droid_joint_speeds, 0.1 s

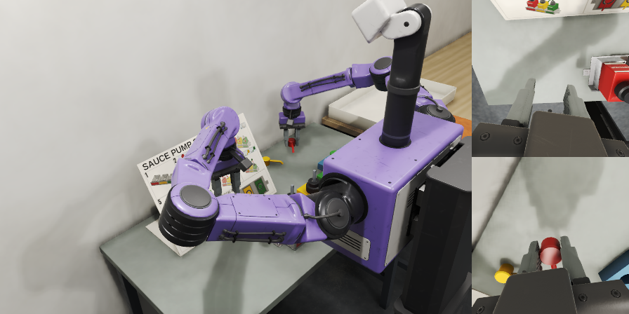R joints 104 41 56 74 -48 -82 94, 600 -300 48, 0 0 -100, -69 -72 0, 30. L joints 142 64 54 128 -33 -106 75, 383 231 221, 0 0 -100, -26 -97 0, 43. Torso joints 716. Base. Camera -325 817 925, 63 -56 -54, -69 -72 -7

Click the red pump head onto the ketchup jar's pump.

[0.38, -0.01, -0.04, 0.73, -0.02, -0.02, 0.31, 0.79, 0.00, -0.02, 0.00, 0.00, 0.00, 0.01, 0.01, 0.54, 0.000, 0.000, 0.000, 0.00]
